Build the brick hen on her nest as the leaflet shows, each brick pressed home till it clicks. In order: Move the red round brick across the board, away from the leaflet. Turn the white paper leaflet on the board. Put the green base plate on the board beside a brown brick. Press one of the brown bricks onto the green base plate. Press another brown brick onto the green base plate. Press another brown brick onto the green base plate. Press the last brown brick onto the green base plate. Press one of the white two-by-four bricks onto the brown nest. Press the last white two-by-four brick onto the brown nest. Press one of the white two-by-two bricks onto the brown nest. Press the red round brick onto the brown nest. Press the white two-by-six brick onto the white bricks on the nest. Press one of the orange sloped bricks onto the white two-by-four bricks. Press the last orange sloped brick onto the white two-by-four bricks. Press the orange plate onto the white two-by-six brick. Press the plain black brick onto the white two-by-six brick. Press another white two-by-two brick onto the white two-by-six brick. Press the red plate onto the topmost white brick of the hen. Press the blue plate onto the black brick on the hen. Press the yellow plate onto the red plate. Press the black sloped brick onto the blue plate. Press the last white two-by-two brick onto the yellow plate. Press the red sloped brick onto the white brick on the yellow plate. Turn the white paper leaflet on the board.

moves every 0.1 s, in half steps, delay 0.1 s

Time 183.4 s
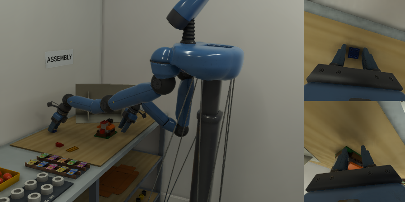C514 R461660697455589501547525416037e553652695 L354664692452587513526500597046e448602640

hold
hold
L500500500500500500460
L500500500500500500460
L500500500500500500460
L500500500500500500461
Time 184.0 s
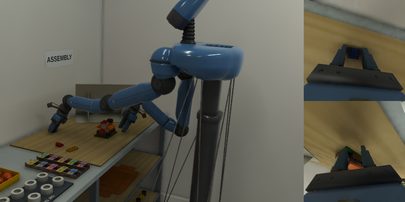C514 R461660697455589501547525416037e553652695 L354665693452587513526500597032e448602640

hold
hold
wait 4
R501496510498508504500 L501484499
R503494524498518510500 L506466500
R503490543496530517500 L520448504
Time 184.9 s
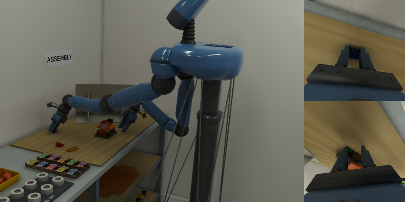C514 R461659698453588502543525413037e555652695 L354662692452587513526500597031e449604640

R505484557494540524500 L538434506500502500500
R505482565491546532500 L563436508
R504480571487550536500 L584446510499502499500
R506480575484548539500 L597460513499504499500
R504480577483546542500 L601468514
